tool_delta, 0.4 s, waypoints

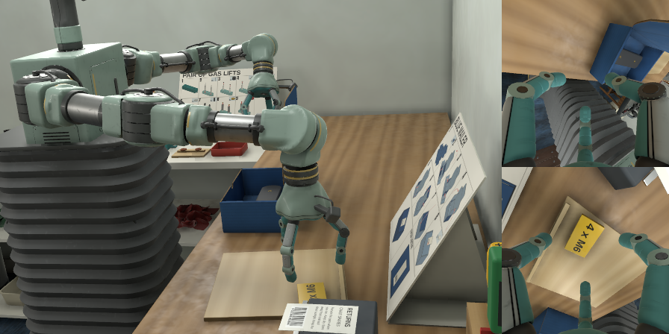R 56 490 964, 0 100 0, -100 0 2, 101, tips 0 -58 147, 51 29 147, -51 29 146. L 1 411 1696, -7 87 -49, 65 -34 -68, 62, tips 0 39 147, 34 -19 147, -33 -19 147. Base. Camera 583, -3 30 95, 100 9 0

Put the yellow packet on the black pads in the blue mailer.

R497505560500500500501t500499500i501500500m500501500 L500500500500500500501t500500500i500500500m500500500 B500500500
